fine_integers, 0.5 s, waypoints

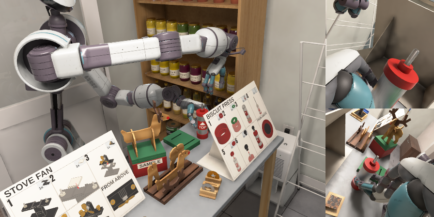R 761 12 201, -1 1 -100, -85 -53 0, 69, tips 21 13 153, 34 102 155, 9 103 154. L 652 -109 67, -1 -84 -54, -100 1 0, 26, tips 22 -28 153, 22 -92 154, 9 -56 79. Base. Camera 333 -1319 840, 9 88 -47, 99 -15 -8
76079,1158,20055,-27471,15189,175,6869,2087,1333,15306,3382,10232,15471,893,10251,15430,65165,-10947,6668,16087,-16174,8792,2598,2196,-2756,15314,2164,-9228,15432,873,-5561,7903,0,0,0

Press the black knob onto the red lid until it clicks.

76860,2132,13219,-31082,4686,-104,6861,2090,1343,15308,3402,10256,15471,947,10272,15480,65158,-10986,6700,16089,-16167,8786,1069,2398,-5655,14515,2576,-6312,14673,876,-5487,7961,1,9,-2
